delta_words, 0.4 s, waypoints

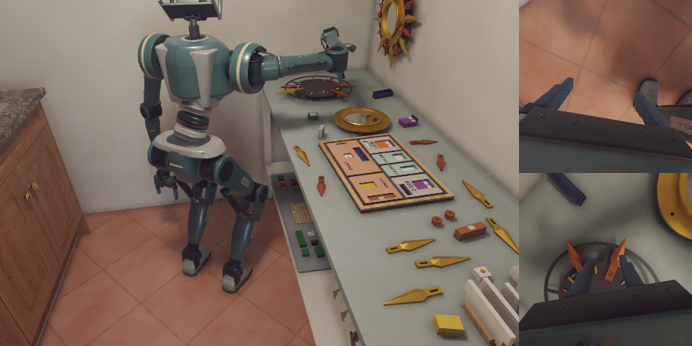R 358 628 1705, 32 95 0, -25 8 -96, 48. L -551 1237 1669, -1 100 0, 89 1 -46, 110. Base. Camera 1532, -2 56 83, 100 4 0

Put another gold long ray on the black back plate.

R left 74 down 2 near 142 tipaway 5 cw 22 tipleft 10 L right 0 B500500500
